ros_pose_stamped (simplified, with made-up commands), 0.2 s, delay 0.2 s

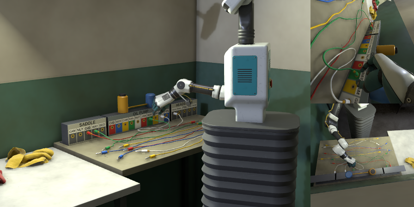R 533 -512 905, 50 -40 -77, 62 79 0, 12, tips 15 28 124, 15 66 126, 6 43 74, -10 40 66, -22 39 59. Base. Camera -174 1760 1442, 30 -93 -20, -95 -30 -1
pose: {position: {x: 0.5334, y: -0.5119, z: 0.9053}, orientation: {x: 0.306, y: 0.890, z: -0.113, w: 0.319}}
gripper: {position: 0.0120}
thumb: {thumb_x: 0.0153, thumb_y: 0.0277, thumb_z: 0.1241}
index: {index_x: 0.0154, index_y: 0.0662, index_z: 0.1257}
middle: {middle_x: 0.0063, middle_y: 0.0433, middle_z: 0.0741}
ring: {ring_x: -0.0099, ring_y: 0.0402, ring_z: 0.0662}
little: {little_x: -0.0217, little_y: 0.0387, little_z: 0.0594}
base: {forward: 0.0000, left: 0.0000, turn_left: 0.000}

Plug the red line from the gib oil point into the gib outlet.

pose: {position: {x: 0.4952, y: -0.5263, z: 0.9231}, orientation: {x: 0.432, y: 0.834, z: -0.158, w: 0.304}}
thumb: {thumb_x: 0.0152, thumb_y: 0.0277, thumb_z: 0.1241}
index: {index_x: 0.0152, index_y: 0.0660, index_z: 0.1257}
middle: {middle_x: 0.0062, middle_y: 0.0432, middle_z: 0.0742}
ring: {ring_x: -0.0099, ring_y: 0.0402, ring_z: 0.0660}
little: {little_x: -0.0214, little_y: 0.0387, little_z: 0.0594}
